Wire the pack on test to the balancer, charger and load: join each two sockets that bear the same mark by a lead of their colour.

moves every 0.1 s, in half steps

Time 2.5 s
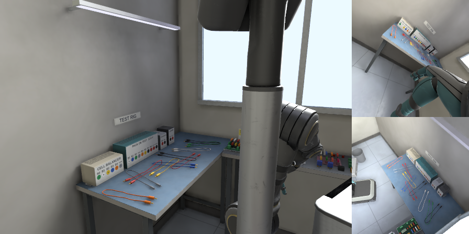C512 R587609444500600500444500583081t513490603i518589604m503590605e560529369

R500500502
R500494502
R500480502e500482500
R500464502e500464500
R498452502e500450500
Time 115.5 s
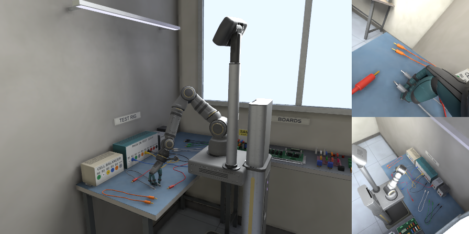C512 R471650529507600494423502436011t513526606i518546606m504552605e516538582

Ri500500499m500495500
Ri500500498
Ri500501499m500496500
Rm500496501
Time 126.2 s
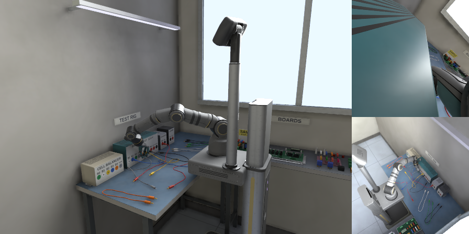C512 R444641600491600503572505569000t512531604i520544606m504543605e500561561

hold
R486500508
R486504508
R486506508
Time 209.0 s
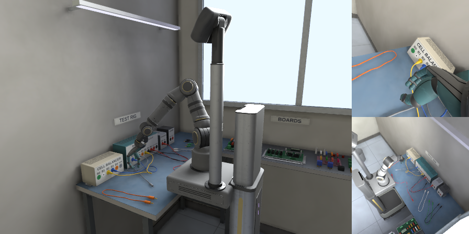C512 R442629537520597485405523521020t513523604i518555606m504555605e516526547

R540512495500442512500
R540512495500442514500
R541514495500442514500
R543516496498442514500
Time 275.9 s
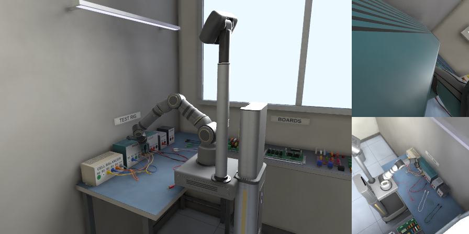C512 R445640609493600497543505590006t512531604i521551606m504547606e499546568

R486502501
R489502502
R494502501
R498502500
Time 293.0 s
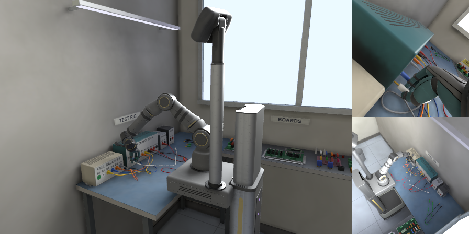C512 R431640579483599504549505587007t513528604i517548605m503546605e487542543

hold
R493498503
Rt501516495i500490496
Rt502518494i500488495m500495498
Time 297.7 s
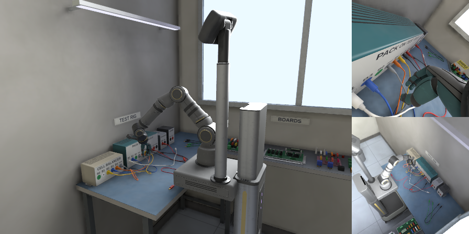C512 R449632586487599499551508586020t513523605i518555606m504556606e503534553

hold
hold
hold
hold
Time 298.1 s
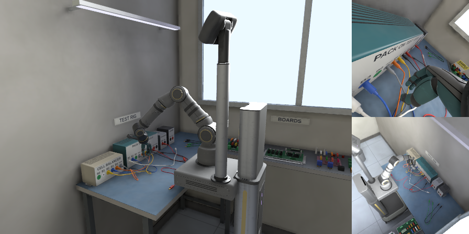C512 R449632587487599499551507586020t513523605i518555606m504556606e504534555

hold
hold
hold
R510488514500506500500
R523480530500516500500
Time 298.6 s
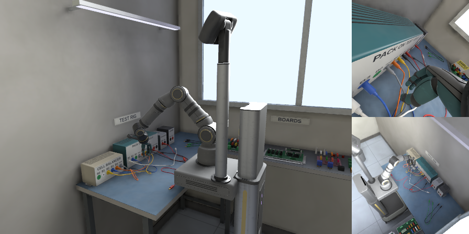C512 R449632588487599499551507586020t513523605i518555606m504556606e504534555

R543474556500528500500
R556478575500538498500
R567484589502542498500
R571490594502544498500
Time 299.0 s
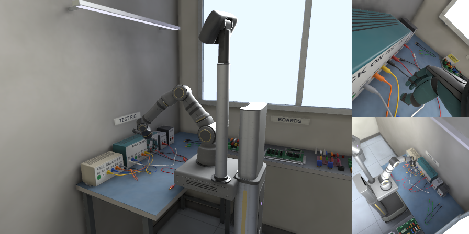C512 R458628600488599502567507573020t513523605i518555606m504556606e507532557

R572494596502544498500
R572498596500544498500
R572500596500544498500
R572504596500544498500e508524548
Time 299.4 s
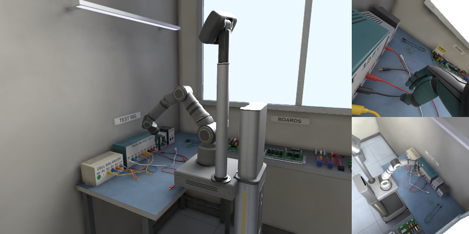C512 R471628616490599506585506553020t513523605i518555606m504556606e509534563

R570506596500544498500e507530552
R571510594500544498500e504536556
R569514591500544498500e501542553
R567518589500544498500e500550555
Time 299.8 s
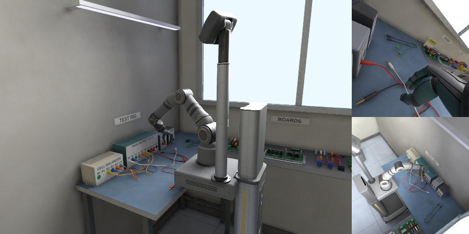C512 R484629633493599508596505528020t513523605i518555606m504556606e510540573

R564522585501544496500e500558557
R557528577503542496500
R544530561502536498500
R531530542502526500500
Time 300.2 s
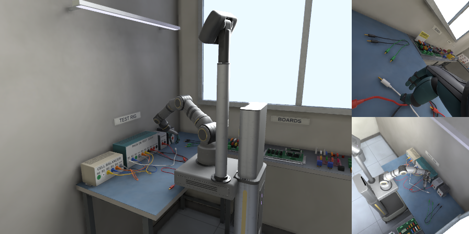C512 R494634647497599510600503502020t513523605i518555606m504556606e510551582

R516524523500518500500
R508520510500510500500
R501512504
hold
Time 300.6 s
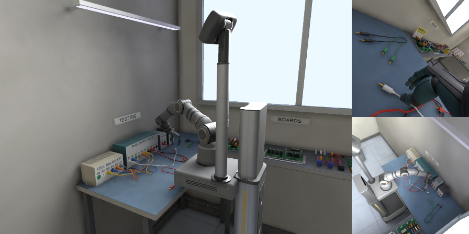C512 R497638650498599510600503494020t513523605i518555606m504556606e510556585

hold
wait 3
R498500498
hold
hold
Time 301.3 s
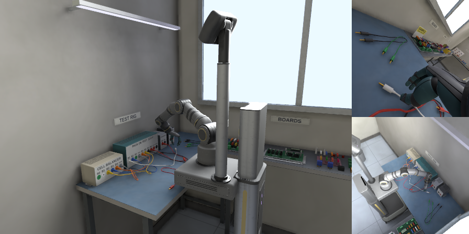C512 R496638650498599510600503494020t513523605i518555606m504556606e510556585

hold
R500510510500490500500
R502522521500482500500
R503538529500474500500
R503546531500474500500
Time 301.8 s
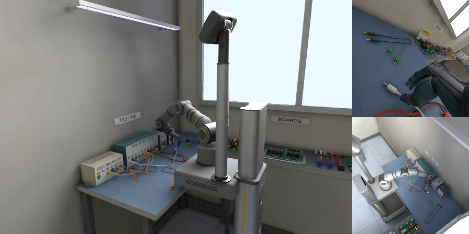C512 R496640652497599510600503501020t513523605i518555606m504556606e509558586

R502544523500480500500
R502540513500488500500
R501534504
R500528502
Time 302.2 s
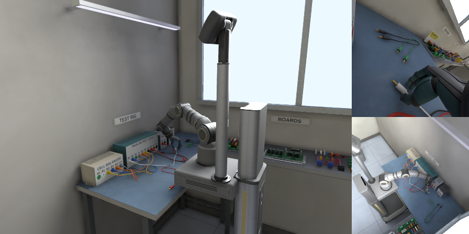C512 R497648656496599509599503512020t513523605i518555606m504556606e509562588

R500518500
hold
R498508500500500500500
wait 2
Rt500505500i500494500m500497501
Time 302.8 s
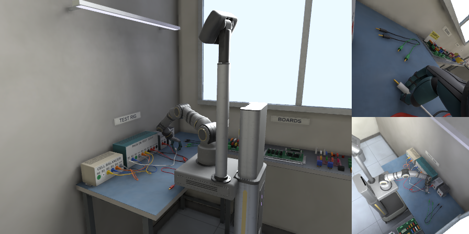C512 R497650656497599510599502512019t513523605i518555605m504554604e508564588

hold
Rt500505500i500494500m500496501
Rt500505500i500494500m500496501
R494508499t500500499i500499500
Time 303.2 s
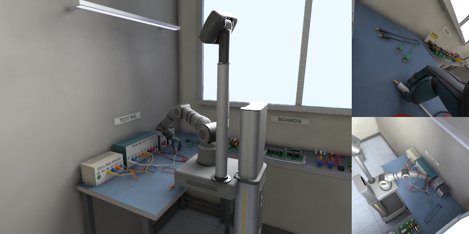C512 R497650656497599510599502512011t513527605i518550606m504553605e509564588

Ri500499499m500495500
Rt500500499m500495500
Rm500495500
Rt500500501m500496501
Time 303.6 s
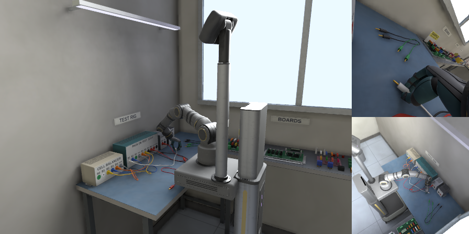C512 R497650656497599510599502512011t513526604i518550606m504549605e508564588

Rm500496501
Rm500496501
Rt500500499m500495500
Rt500507498i500498499m500499499
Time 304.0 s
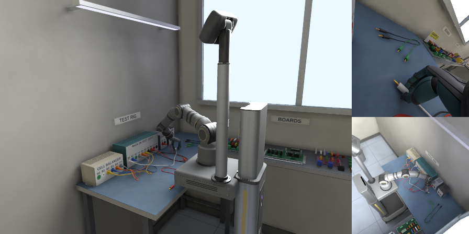C512 R497650656497599510599502512010t513525605i518550605m503546605e509564588

Rt501515496i500493498m500498499
Rt502521493i499489496m500496498
Rt502522492i499487495m500494498
hold
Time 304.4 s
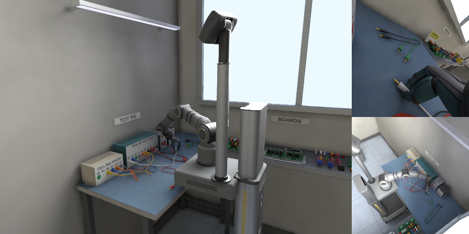C512 R497650656497599510599502512006t513529604i518549605m503546605e508564588

hold
R496486497
R497462495
R503426494
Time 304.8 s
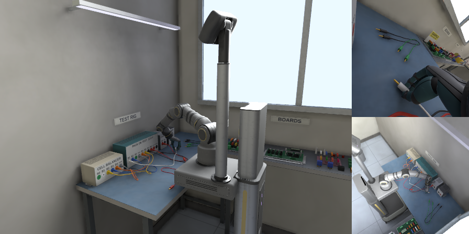C512 R497648656496599510599502512006t512529604i518549605m503546605e509562587

R514400492
R525386484e534416471
R536386478
R536404478
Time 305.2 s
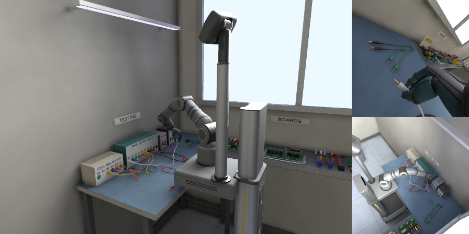C512 R500630653496599510599503512006t512529604i518549605m503546605e513548583

R529426483
R518458489
Rt502515495i499490497m501495498
hold
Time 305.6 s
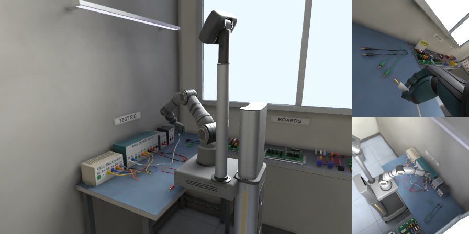C512 R504620651496599510599503512006t512529604i518549605m503546605e517541579

hold
Rm500494497
hold
hold
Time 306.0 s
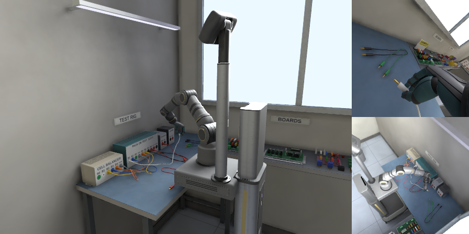C512 R504620651496599510599502512006t513529605i517549606m503546605e517541579

hold
hold
B503504500
B510513500
